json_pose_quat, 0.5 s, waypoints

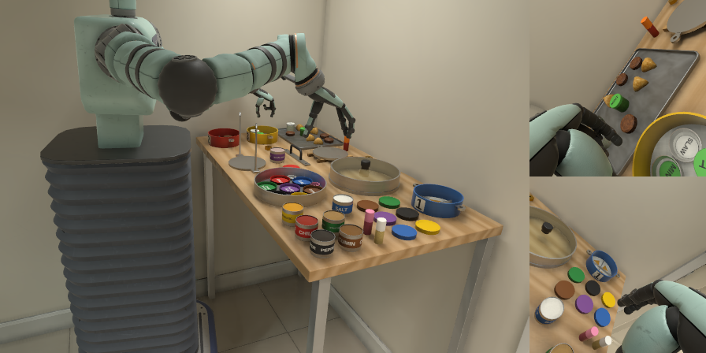R 475 -314 247, 0 0 -100, 100 0 0, 81, tips 13 -10 103, 18 89 104, 3 90 105. L 482 452 101, -1 8 -100, -100 -7 1, 28, tips 13 -12 105, 13 -67 105, 6 -37 62. Base. Camera 160 -1158 503, 18 91 -38, 98 -19 3
{"right": {"position": [0.475, -0.314, 0.247], "rotation": [0.001, -0.707, -0.707, 0.001], "gripper": 0.081, "thumb": [0.013, -0.010, 0.103], "index": [0.018, 0.089, 0.104], "middle": [0.003, 0.090, 0.105]}, "left": {"position": [0.482, 0.452, 0.101], "rotation": [0.027, -0.732, 0.680, 0.033], "gripper": 0.028, "thumb": [0.013, -0.012, 0.105], "index": [0.013, -0.067, 0.105], "middle": [0.006, -0.037, 0.062]}, "base": [0.000, 0.000, 0.000]}

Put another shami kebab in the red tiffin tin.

{"right": {"rotation": [0.002, -0.707, -0.707, 0.000]}, "left": {"position": [0.576, 0.462, 0.077], "rotation": [-0.032, -0.841, 0.538, -0.052], "thumb": [0.013, -0.011, 0.105], "middle": [0.006, -0.037, 0.061]}}
